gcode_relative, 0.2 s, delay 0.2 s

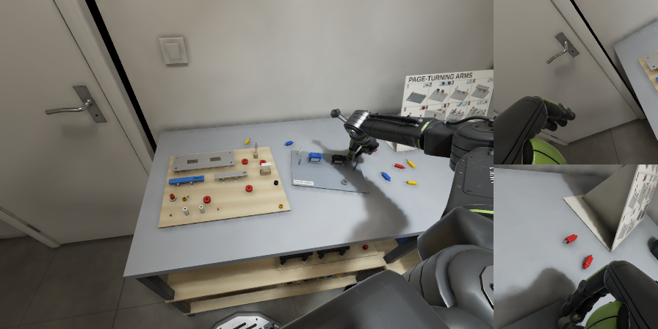R 464 -649 38, 2 -1 -100, 11 -99 1, 4, tips 14 37 124, 24 54 126, 6 56 124, -10 43 57, -22 41 51. L 378 272 375, 0 0 -100, -100 0 0, 96, tips 15 12 123, 21 -106 124, 4 -106 125, -13 -107 122, -28 -104 102. Base. Head -23 46. Camera 96 -33 577, 64 -27 -72, -39 -92 0

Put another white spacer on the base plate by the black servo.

T1 G91 G1 X0.0 Y0.0 Z0.0 A0.0 B0.0 C0.0 S2.2
T1 M100 (thumb) -2.0 -11.1 3.0
T1 M100 (index) 2.0 7.2 2.1
T1 M100 (middle) 0.1 6.1 2.1
